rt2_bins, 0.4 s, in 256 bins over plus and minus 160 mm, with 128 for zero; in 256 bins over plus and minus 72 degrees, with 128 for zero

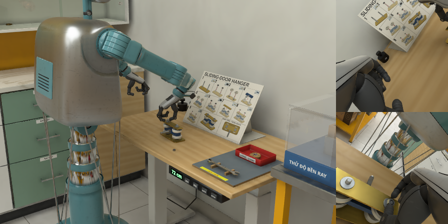R 430 -67 68, 0 1 -100, -94 34 1, 8, tips 18 31 106, 18 64 108, 6 44 74. L 428 194 142, 0 0 -100, -94 34 0, 27, tips 16 -18 106, 17 -76 107, 6 -44 74. Base. Camera -743 -1645 749, 57 76 -31, 80 -60 0

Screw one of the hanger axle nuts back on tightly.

0 127 127 129 128 129 200 233 128 128 128 128 128 128 128 128 128 128 128 128 128 128 128 183 128 128 128 128 128 128 128 128 128 128 128 128
